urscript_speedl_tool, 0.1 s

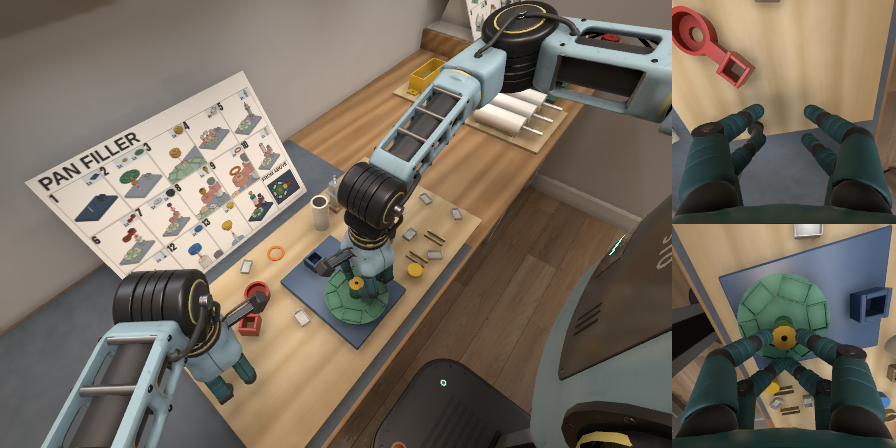R 33 532 285, -1 100 0, -57 -1 82, 19, tips 18 -17 130, 19 18 130, -19 6 131, -19 -4 131. L -180 523 137, 0 100 0, 61 0 -79, 40, tips 18 28 131, 19 -28 131, -19 -29 131, -19 28 131. Base. Camera 608, -3 79 61, 100 3 0

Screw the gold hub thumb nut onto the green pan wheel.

speedl(in_tool([0.013, -0.033, -0.001, -0.08, -0.03, 2.16]), a=5) # right
rq_move(245) # right
set_thumb([0.000, 0.000, 0.000]) # right
set_index([0.000, 0.000, 0.000]) # right
set_middle([0.000, 0.000, 0.000]) # right
set_ring([0.000, 0.000, 0.000]) # right
speedl(in_tool([0.000, 0.000, 0.000, 0.00, 0.00, 0.00]), a=5) # left
rq_move(163) # left
set_thumb([0.000, 0.000, 0.000]) # left
set_index([0.000, 0.000, 0.000]) # left
set_middle([0.000, 0.000, 0.000]) # left
set_ring([0.000, 0.000, 0.000]) # left
set_base([0.000, 0.000, 0.00])
